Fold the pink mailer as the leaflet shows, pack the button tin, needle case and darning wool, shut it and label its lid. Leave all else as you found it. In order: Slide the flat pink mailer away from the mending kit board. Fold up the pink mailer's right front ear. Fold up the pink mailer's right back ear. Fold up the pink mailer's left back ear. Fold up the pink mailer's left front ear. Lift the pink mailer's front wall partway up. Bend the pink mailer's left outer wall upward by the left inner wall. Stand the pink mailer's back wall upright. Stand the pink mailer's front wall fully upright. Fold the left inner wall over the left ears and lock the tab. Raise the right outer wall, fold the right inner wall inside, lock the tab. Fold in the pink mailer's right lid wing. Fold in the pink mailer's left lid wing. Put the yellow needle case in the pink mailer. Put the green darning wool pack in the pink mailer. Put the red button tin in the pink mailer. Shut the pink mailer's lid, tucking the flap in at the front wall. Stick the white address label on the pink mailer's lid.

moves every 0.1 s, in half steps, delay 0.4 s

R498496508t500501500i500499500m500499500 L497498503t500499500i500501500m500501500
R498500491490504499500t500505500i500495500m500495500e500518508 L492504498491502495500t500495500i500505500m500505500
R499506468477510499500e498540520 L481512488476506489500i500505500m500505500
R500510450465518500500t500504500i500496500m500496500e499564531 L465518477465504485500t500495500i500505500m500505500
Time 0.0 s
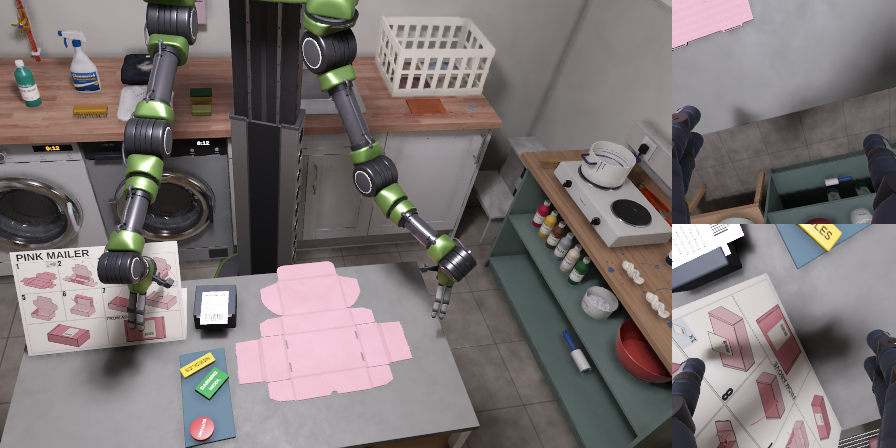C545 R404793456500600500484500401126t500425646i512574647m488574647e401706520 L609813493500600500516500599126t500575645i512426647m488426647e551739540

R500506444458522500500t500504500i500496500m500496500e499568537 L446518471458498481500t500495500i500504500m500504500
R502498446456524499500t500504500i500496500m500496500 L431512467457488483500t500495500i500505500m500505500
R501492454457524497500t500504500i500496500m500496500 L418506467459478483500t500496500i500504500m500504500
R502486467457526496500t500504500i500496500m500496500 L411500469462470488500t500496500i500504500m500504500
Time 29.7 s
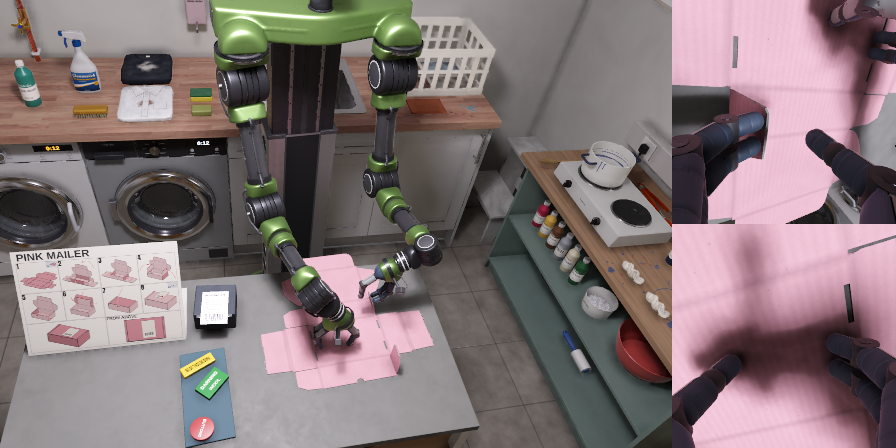C545 R531836461500600500400500494070t500456645i512542646m488544646e473777536 L558820494458590487415456473034t500526646i512475647m488475647e565784587

Rm500494501 L517504461505500486500
L511510447504500484500
Ri500501501 L506516429504500481500
L498522408503502479500
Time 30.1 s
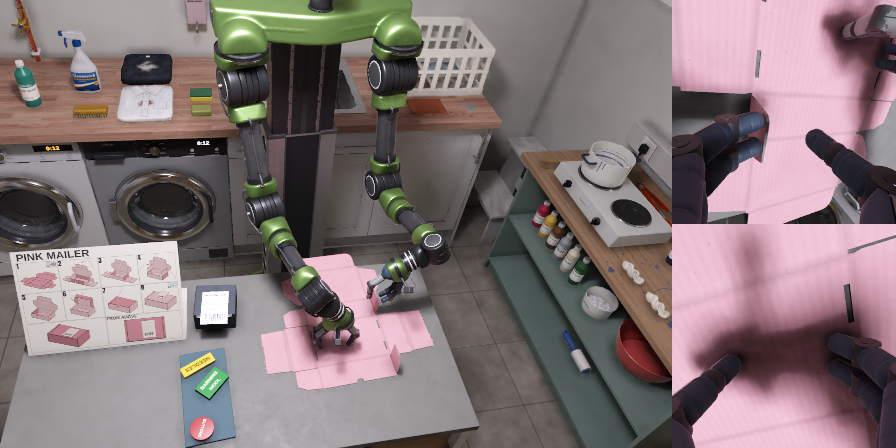C545 R531836461500600500400500494071t500456645i512544646m488544646e473777536 L563819492463592488413461471034t500526646i512475647m488475646e567783583

Ri500498500 L490528390506502476500
L487524403503502479500
Rm500494500 L489516438502500486500
Ri500498500 L495506473
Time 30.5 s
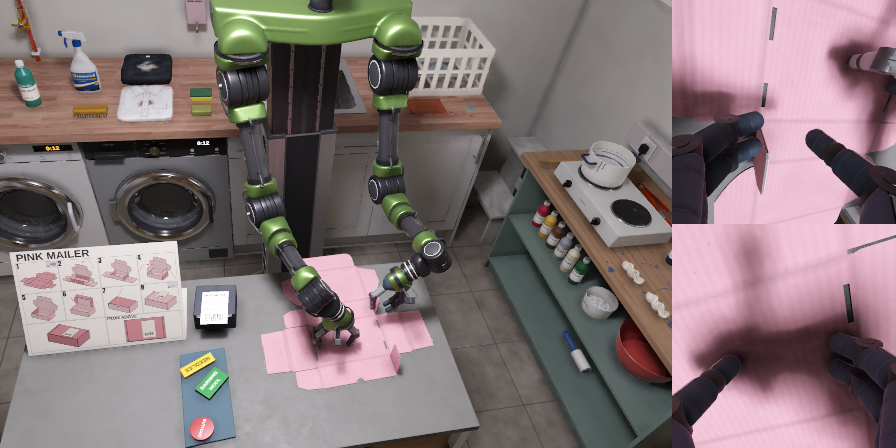C545 R531836461499600500400499494071t500456645i512545647m488543647e473776536 L565821481472596491409471471034t500526646i512475647m488475646e569780573

hold
Rt500500501
hold
Rt500501501
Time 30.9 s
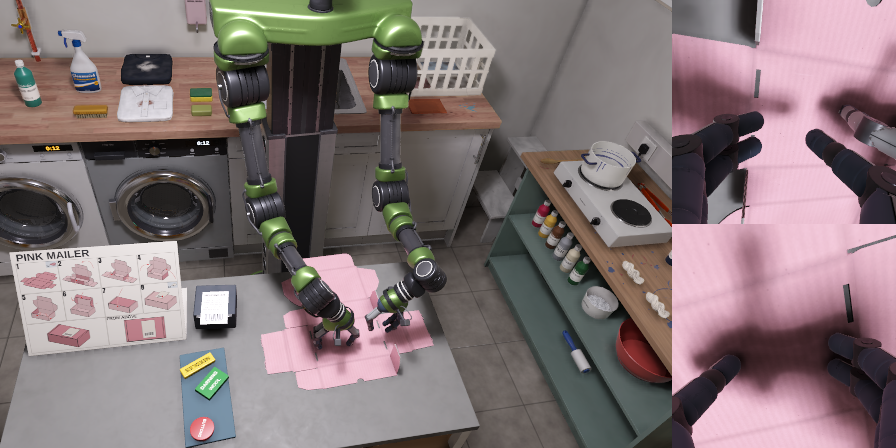C545 R531836461499600500400499494071t500455645i512544647m488543647e473777536 L563825468481598494406480471034t500526646i512475647m488475646e570775561

hold
R499508504t500508500i500491500m500490500 Lt500508500i500491500m500492500
R499500504t500511500i500488500m500488500 Lt500517500i500483500m500483500
R499494504i500488500m500488500 Lt500516500i500483500m500484500
R497486503t500512500i500488500m500488500
R492482506500500497500t500511500i500495500m500495500 Lm500495500
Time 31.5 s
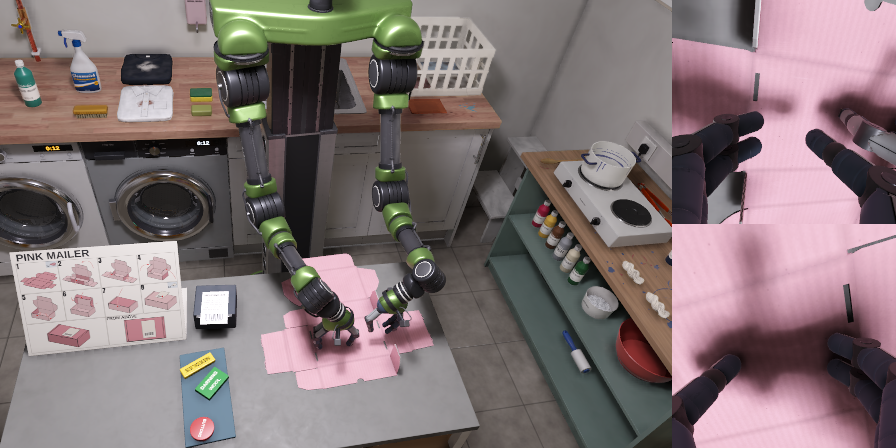C545 R531836461500600500400500494070t500456646i512543647m488543647e472777536 L563825468481598493407480471035t500527646i512475647m488475646e570775561

R482482511501498493500t500506500i500495500m500495500 Lt500502500
R467486518502498489500t500506498i500496499m500496499 L486506498503502494500
R451488523502496483500t500515495i500487497m500487497 L461520486508506486500
R433490531503494476500t500505499i500497500m500497500 L438534475513508480500
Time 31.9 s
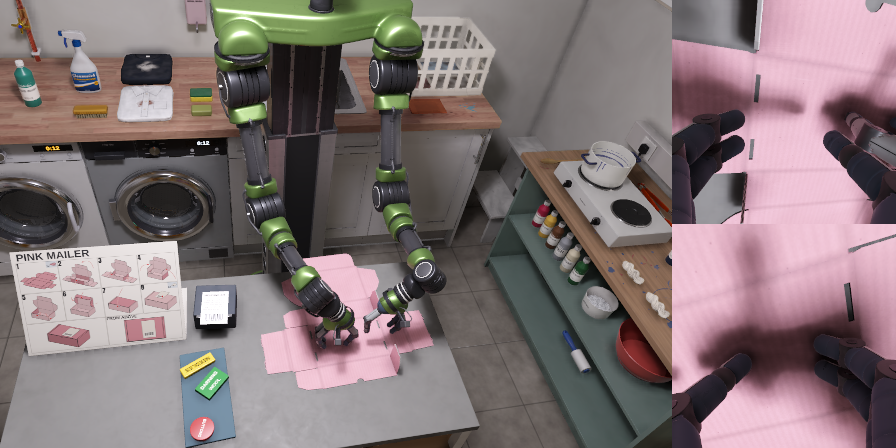C545 R531835461500600500400500494044t500468646i512529647m488529647e472777536 L564825468481598493407480471067t500543646i512458647m488459646e570775561

R411490540503494467500t500497501i500501501m500501501 L425540469516510474500
R393490548506492462500 L434542474513508477500
R385490554504492457500 L457538485511506483500
R382490557505490456500 L481538496505502488500
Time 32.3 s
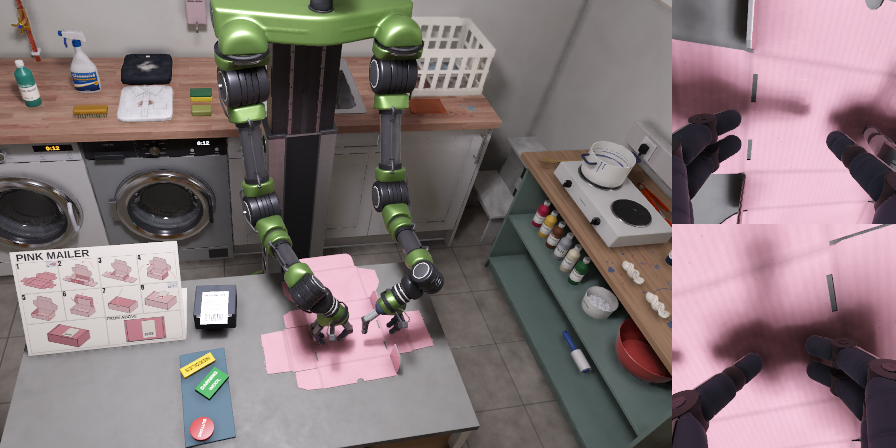C545 R526833464507600501401507492024t500480643i512521645m488521645e467780541 L561827467485599496405485472069t500544646i512458647m488458647e568774558

R383492558505490456500m500501500 L496538502504500493500
R404494547506492464500 L500532503501500496500
R442498530503496479500
hold
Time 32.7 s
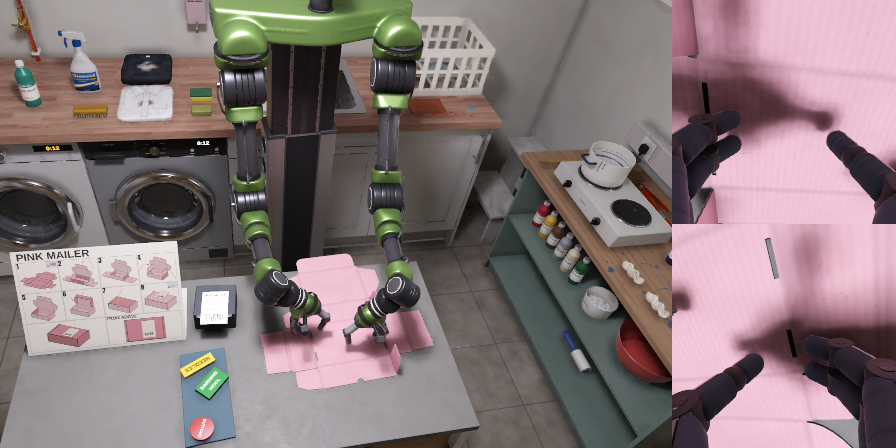C545 R509831471529596504405529488033t500474645i512524647m488524647e457783553 L551834463498600505403499475069t500544646i512457647m488458647e563770550

hold
hold
hold
hold
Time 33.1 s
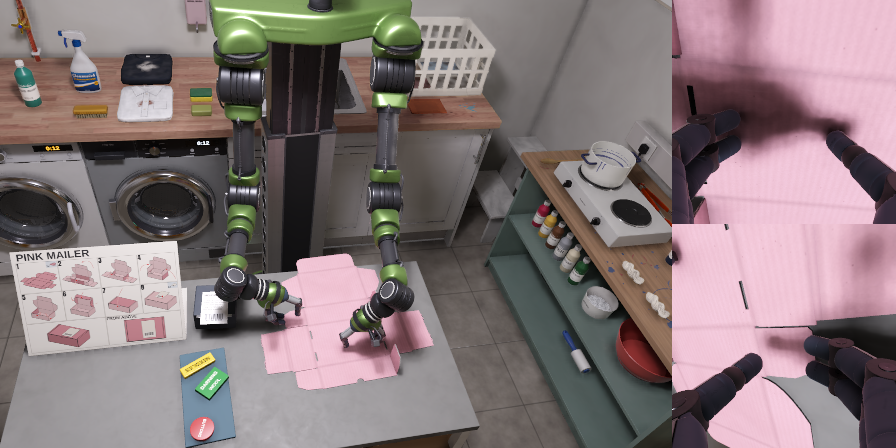C545 R495830479546588507413547486034t500474645i512524647m488525647e454784558 L551836463500600505403501475069t500543645i512457646m488458647e563769549

Li500501501
R500500497 Lt500502501
hold
hold
hold
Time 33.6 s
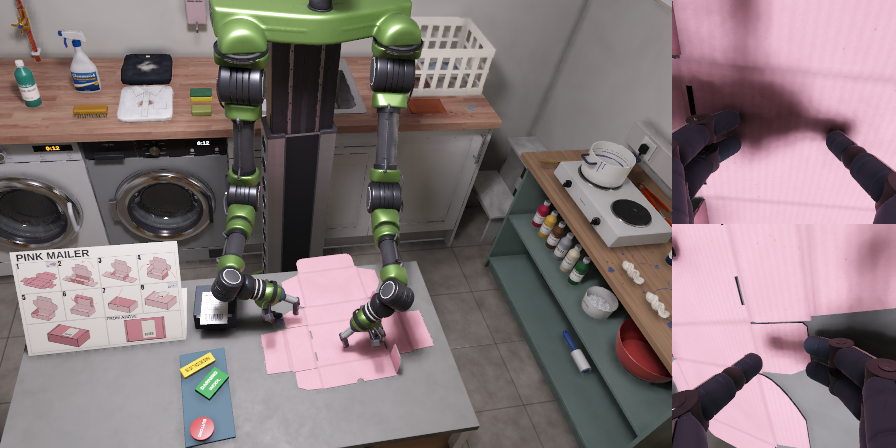C545 R494830479546588508413547486034t500474645i512524647m488525647e454784558 L551836463500600505403501475069t500543645i512456646m488458647e563769549

R503510500 Li500501502
R504520501500498497500
R507526501
R507524501500498497500
R514518502 Lt500503501i500501501
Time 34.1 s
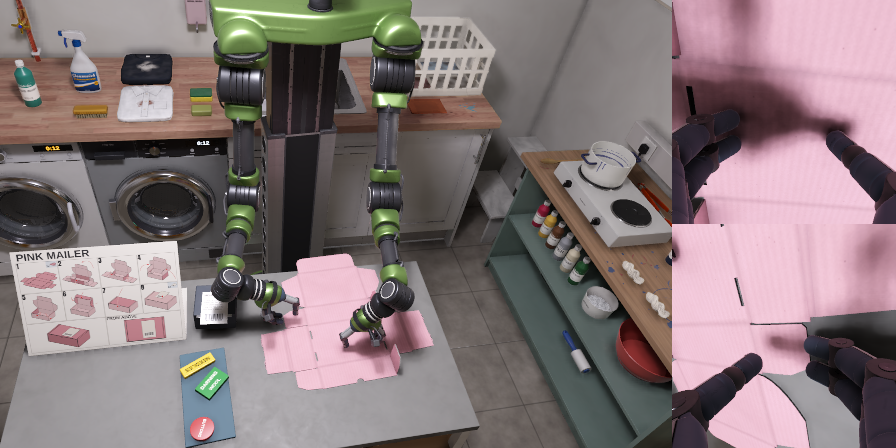C545 R494830478546588508413547486034t500474645i512524647m488525647e454784557 L551836463500600505403501476069t500543645i512457646m488458647e563769549

R517510502
R516506504
R511502502i500501500 L503520503
R509494503
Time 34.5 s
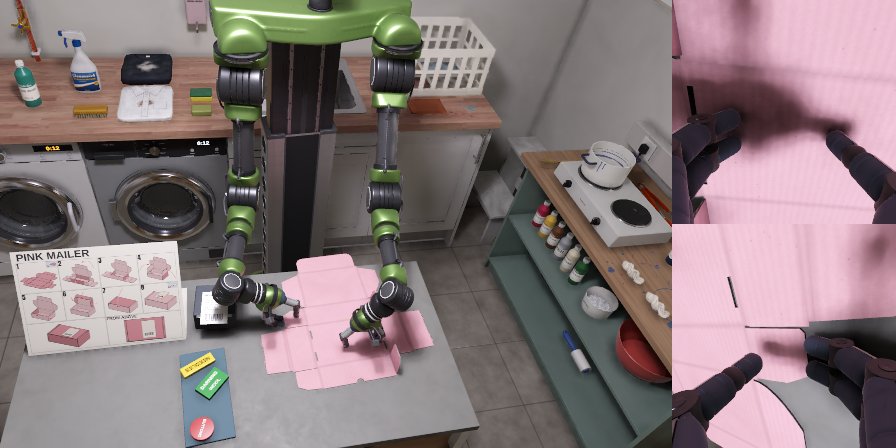C545 R496834479547588508414548485034t500474645i512524647m488525647e454784557 L551836463500600505403501476069t500543646i512457647m488458647e563769549

R509482503 Lt500504500i500502501
R513468504m500496500
R517456505
R526450508i500496499m500493499
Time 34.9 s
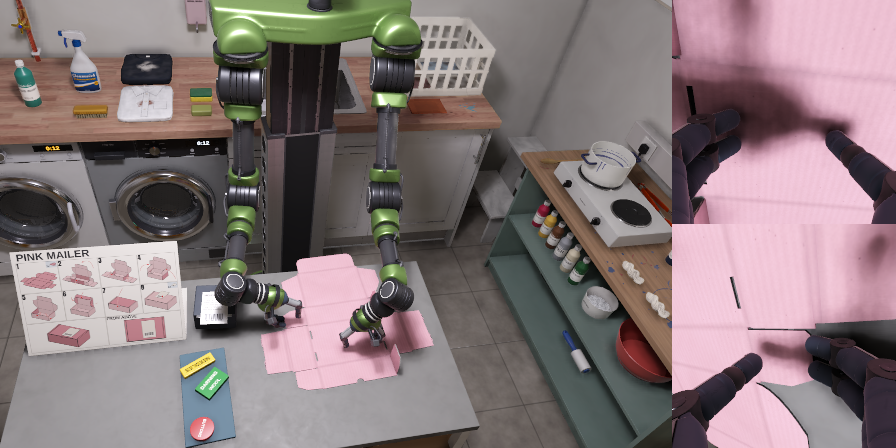C545 R497834479547588508413548485036t500474645i512526647m488528647e454784557 L551836463500600505403501476069t500543646i512456647m488458647e563769549

R536450509500500500500m500491499
R544454511i500494499m500490498
R551462512m500489498 Lt500504500
R557474515i500494499m500488498 Li500502500
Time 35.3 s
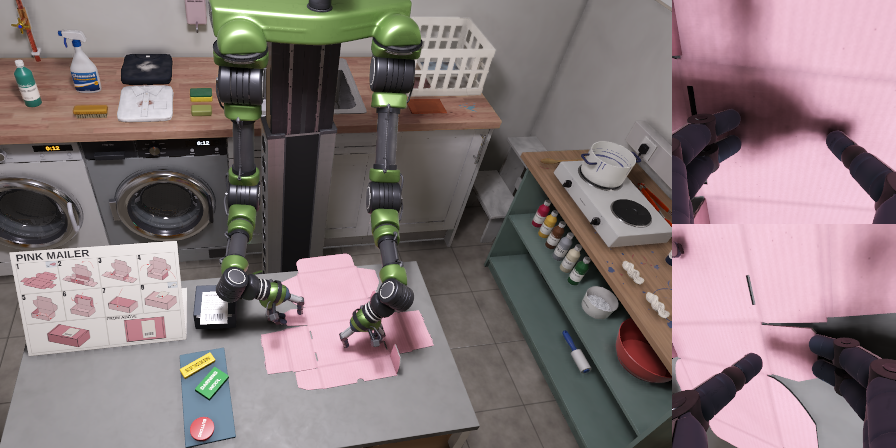C545 R498828479547588508413547485039t500474645i512529647m488531648e455784558 L551836462500600505403501476069t500544645i512457647m488458647e563769549

R560484515i500499500m500486498
R561498516500500500500i500502501 Lt500505501
R560506515i500507501m500495501 Li500502501
R556514514500500503500i500509502m500500502
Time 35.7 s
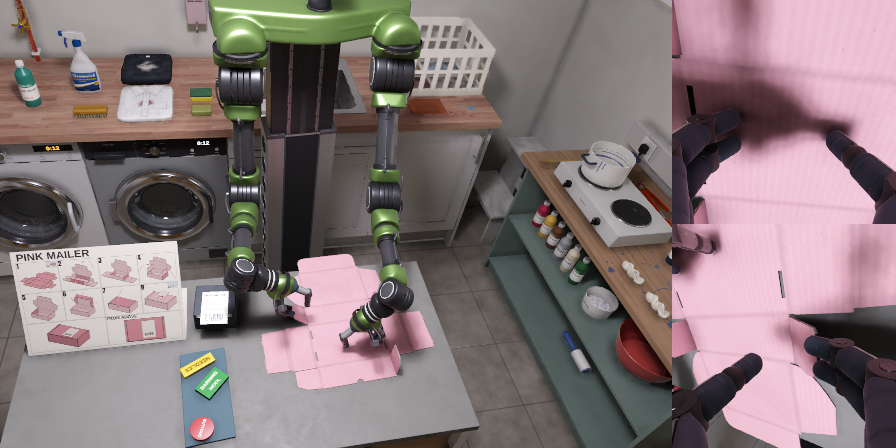C545 R505820481545589508413546484034t500474645i512523646m488526645e455784559 L551836462501600504403502476070t500544645i512457647m488458647e563769549

R553522514499502504500i500512503m500503502
R551530512499500504500i500514504m500506503 Lt500503501
R549536512499500507500i500516504m500509503
R541544511499500507500i500518505m500511503 Li500500501
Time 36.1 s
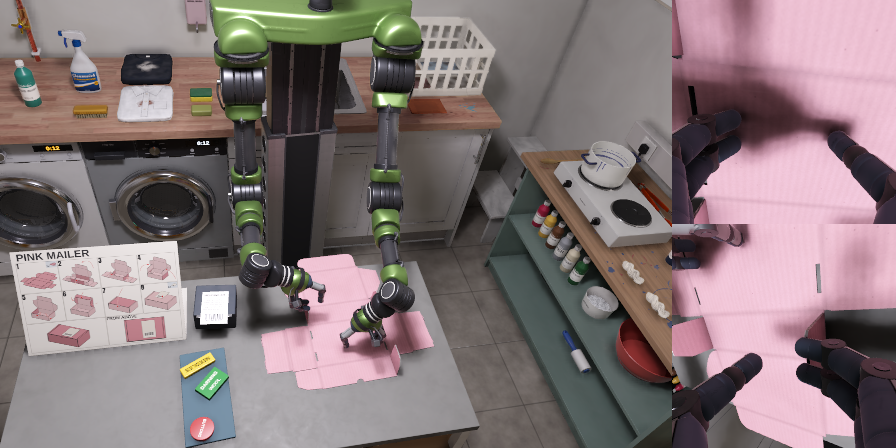C545 R515819483545589508412545484025t500474645i512517644m488516644e456784560 L551836462500600504403501476070t500545645i512458646m488458647e563769549

R539546509499500507500i500507501m500511502 Lt500502500
R531550507i500497499m500508501 Li500500501
R524554506500500506500i500494499
R516542504i500495499
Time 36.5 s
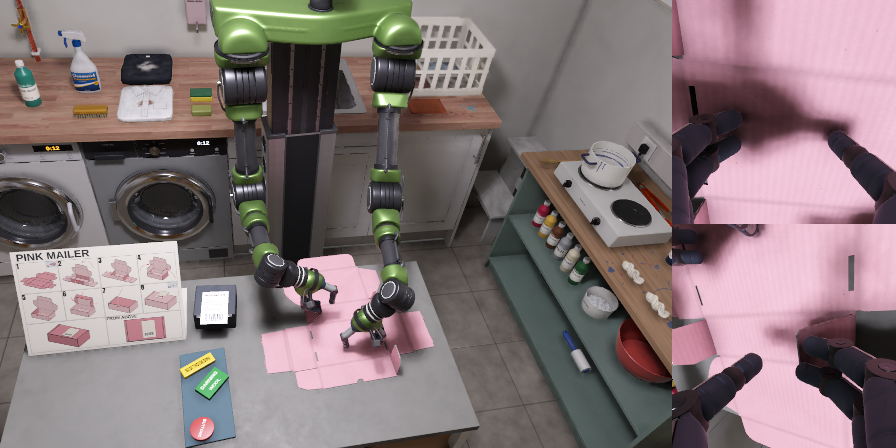C545 R523824486541591507411542484035t500474645i512530648m488521647e457784560 L551836462500600504403501476070t500545646i512458646m488458647e563769549

Li500500501
Ri500498500m500502501
R503506500
R494486497498500496500
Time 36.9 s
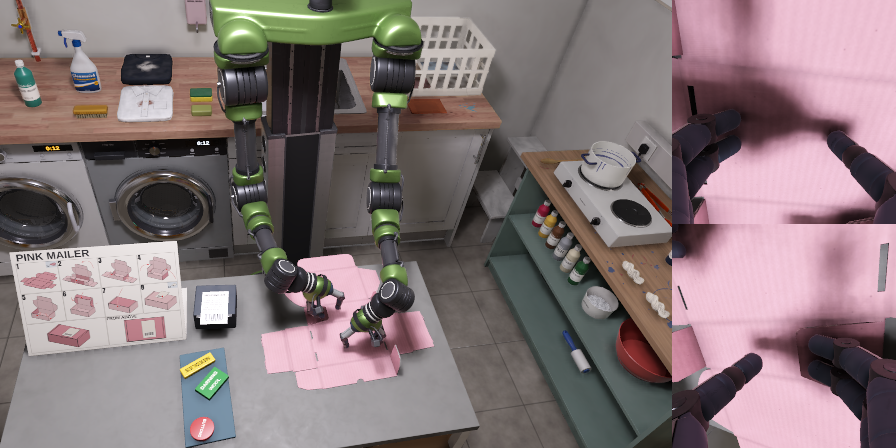C545 R527832487538592507409539484036t500474645i512527647m488527647e458784559 L551836462500600504403501476070t500544645i512457646m488458647e563769549

R483464495500500492500m500502501
R471448493501500490500
R460446490501500490500 Lt500503501
R454454490503500491500
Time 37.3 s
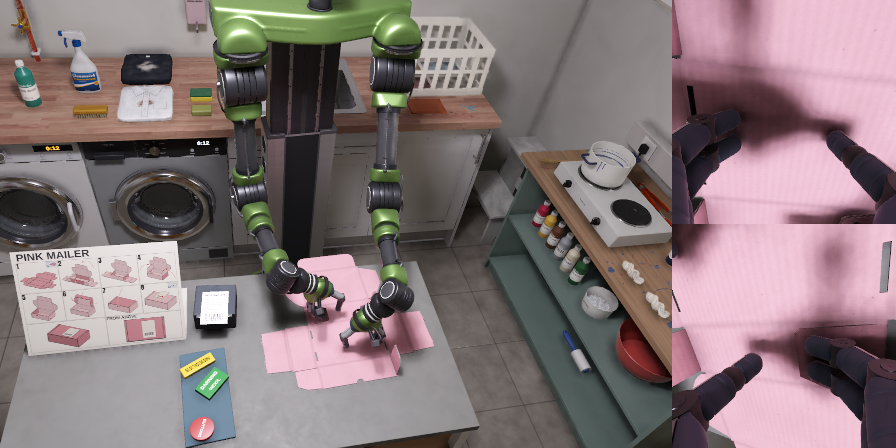C545 R527832487537593507409538484035t500474645i512525647m488526647e458784559 L551836462500600504403501476070t500544645i512457646m488458647e563769549

R449462488501500493500m500499500
R450470489503502494500m500498499
R453476486
R460484482501504499500
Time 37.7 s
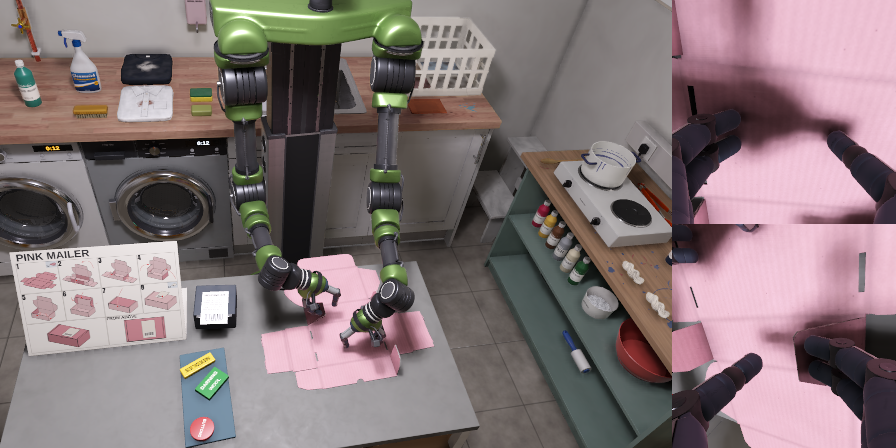C545 R521824485542590507411543484035t500474645i512525647m488528647e457784560 L551836462500600504403501476070t500544645i512457646m488458647e563769549

R467490474m500499500
R473496461
R477504446500502500500
R480512421
